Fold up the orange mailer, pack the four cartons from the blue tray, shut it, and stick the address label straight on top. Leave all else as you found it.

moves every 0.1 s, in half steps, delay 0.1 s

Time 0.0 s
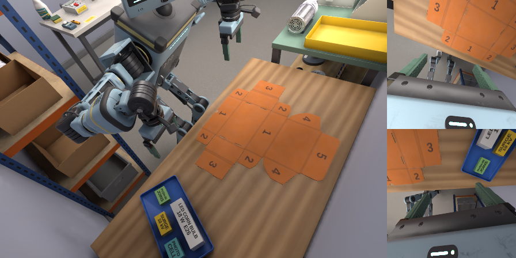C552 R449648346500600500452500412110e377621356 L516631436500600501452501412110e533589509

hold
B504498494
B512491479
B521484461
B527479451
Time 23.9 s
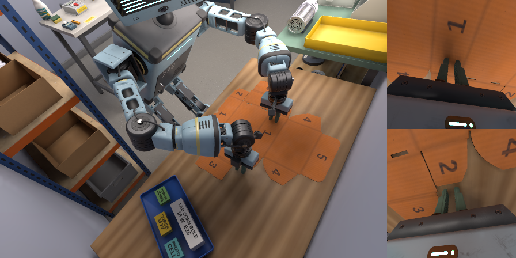C552 R509696337494600492579500439016e435629345 L551695392500600500422500562015e544632468

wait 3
R511506513 L500510500
R519500523 L500514500
R521486524 L500516500
R509476508
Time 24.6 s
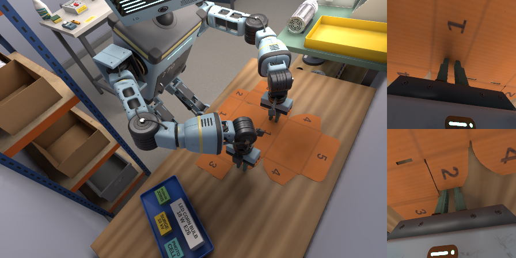C552 R510695339493599491579500438016e437628346 L551695392500600500422500562015e544632468

R498494494
R490520484
R498522494
R513504513
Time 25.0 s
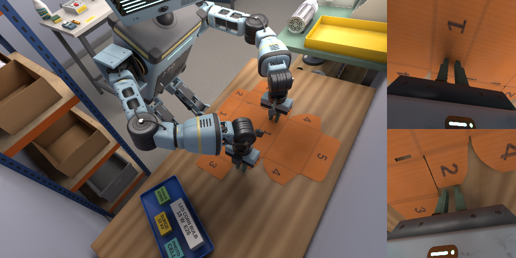C552 R510696338494599492579500439016e436629346 L551695392500600501422500562015e544632468

R517484518e515486506
R510468511
R515456518
R522454526
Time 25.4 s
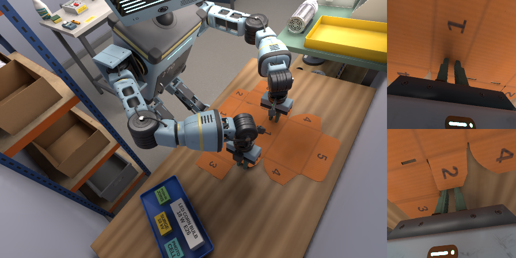C552 R512690341494599492579500439016e438626346 L551695392501600501422500562015e544632468

R527460529
R531470536
R537484546505500496500
R541498552508500493500e529500516
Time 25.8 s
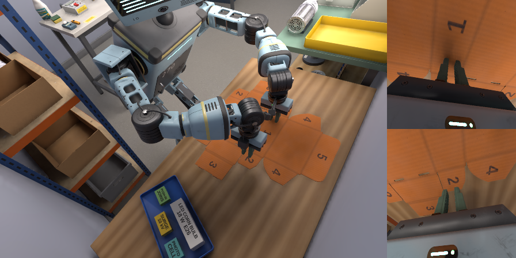C552 R519683350495600493579499439016e443623349 L551695392500600500422500562015e544632468

R540516550512500492500e526510514
R539530546512500492500e522518514
R531542536
R524546526
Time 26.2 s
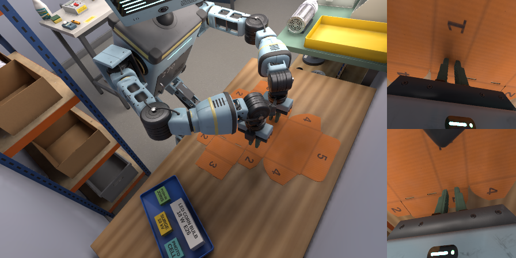C552 R526687359500600500579500439016e448625352 L551695392500600501422500562015e544632468

R514544516
R506536506 L501512504
R504522501 L516494522e518488517
L536474545504500499500
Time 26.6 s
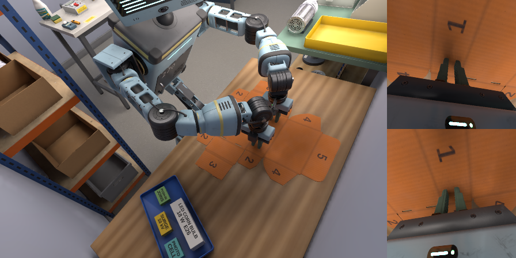C552 R528695362500600500579500439016e451630354 L551695393500600500422500562015e544632468

L553472562505500496500
L558488571507500496500
L559498575507500496500
L558502571508500493500e528488556
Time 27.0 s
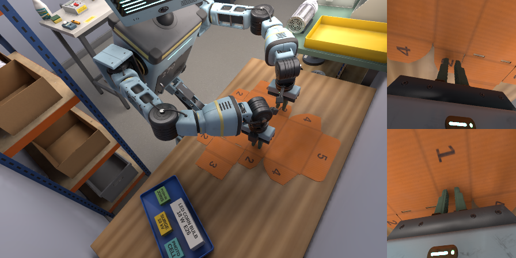C552 R528695362500600500579500439016e451630355 L564691409503600505422499562016e554628482

L546512554
L529520535503500497500
L512528517504500499500
L503524503
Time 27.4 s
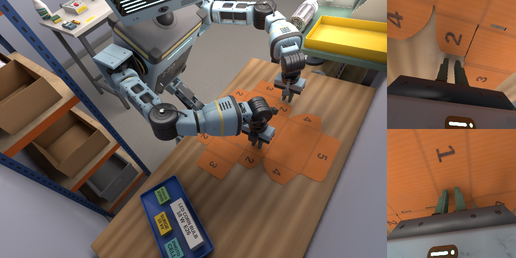C552 R528695362500600500579500439016e451630355 L571694418506599508422500562016e556628488

L499514498
hold
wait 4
R500510500 L492506484
R500516500 L483500470
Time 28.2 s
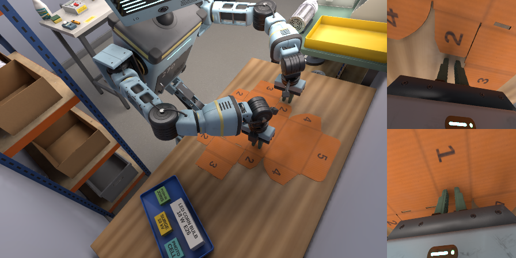C552 R528695362501600500579499439016e451630355 L571696418506599509422500562016e556629488

L481486470
L494476487
L503494501
L513518513
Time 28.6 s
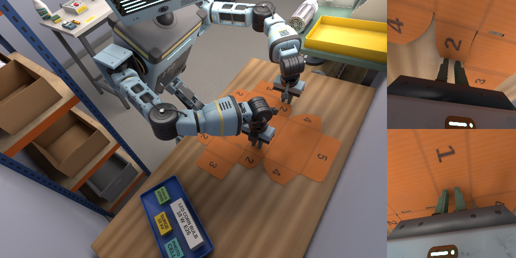C552 R528695362500600499579499439016e451630355 L569693415507599510421500562016e555628485

L506520504
L490506484e494496487
L487484479
L491468486
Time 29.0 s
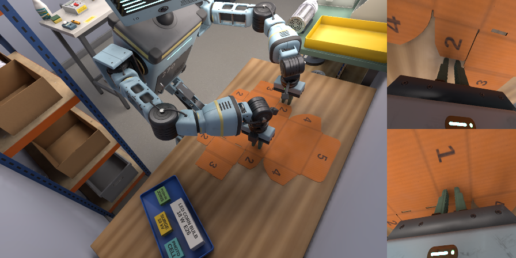C552 R528695362500600499579499439016e451630355 L569695415507599510422500562016e555628485

L485456480
L478454472
L476460466
L472468461499500503500
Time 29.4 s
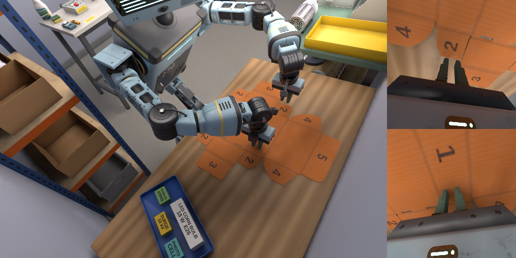C552 R528695362501600499579499439016e451630355 L566687411507599509422500562016e554625482

L465484453495500504500
L461500448492500507500
L459518448491500510500e479508469
L465532453490500508500
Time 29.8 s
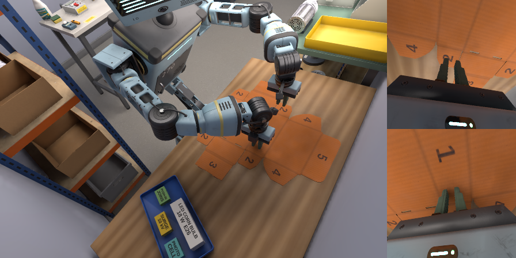C552 R528695362501600499579499439016e451630355 L558683401504600506422500562016e549624475

L472540461493500504500
L480546471
L488544483
R497514499 L495536491
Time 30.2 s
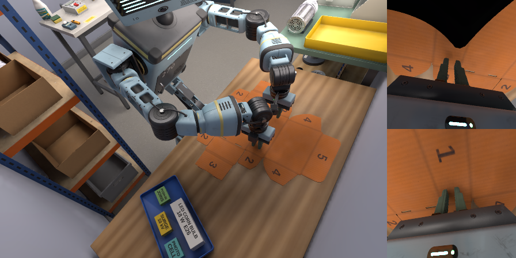C552 R528695362500600499579499439016e451630355 L551691393500600501422499562016e545629469

R483494481 L499520496
R464476457499500503500
R453474436495500504500
R446488428493500504500e454484471
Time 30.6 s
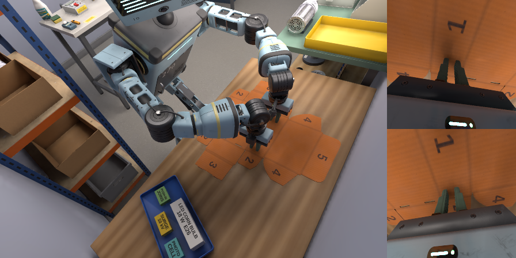C552 R523692356499600499579500439016e445628350 L551695392500600501422500562015e544631468

R442498425493500504500e450486473
R444500428494500506500e454492478
R458512445494500506500e472500486
R473524465
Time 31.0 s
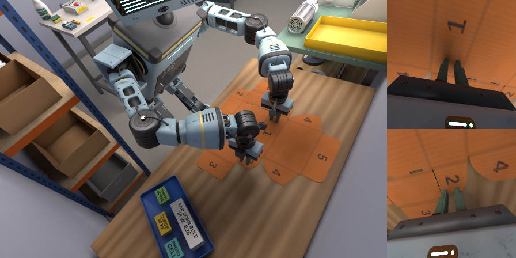C552 R512691342496600494579500439016e437627346 L551695392500600501422500562015e543631468

R488526483
R496524493498500501500
R500514500
hold
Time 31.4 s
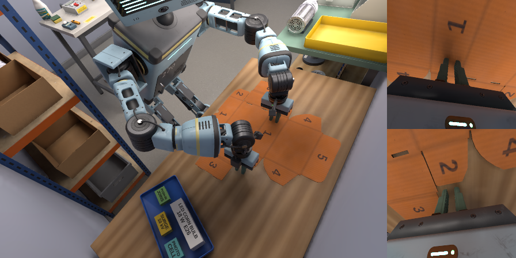C552 R509696337494600492579500439016e435628345 L551695392500600501422500562015e544631468

hold
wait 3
R506508506 L502510499
R513504513 L502516499
R518504517
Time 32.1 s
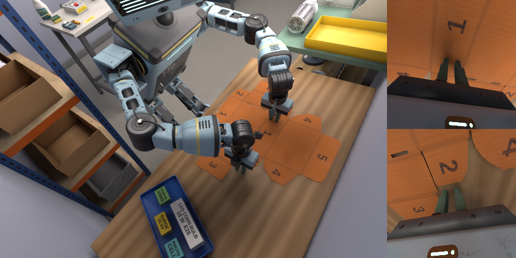C552 R509696337494599491579499439016e435628345 L551695392500600501422500562016e543631468

R518504515
R513502513
hold
hold
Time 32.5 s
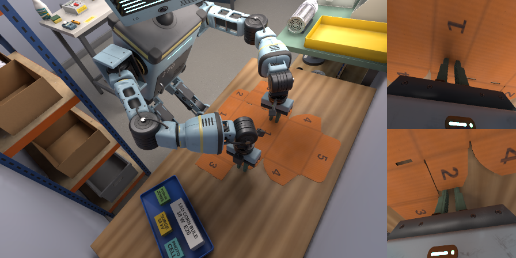C552 R511696339493599491579499438016e438629346 L551695392500600501422500562016e543632467

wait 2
R510502509
R510500509
R510496511
R510492511
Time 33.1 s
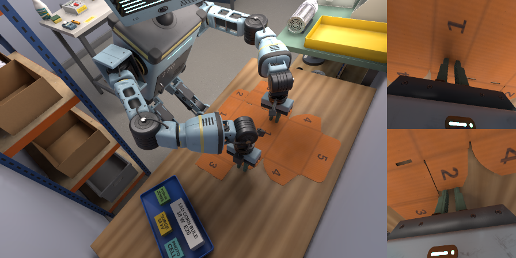C552 R511695339493599490579499438016e438628346 L551695392500600501422500562015e543631467

R510488509
R510486509
R510484509
R510484511 L497516499
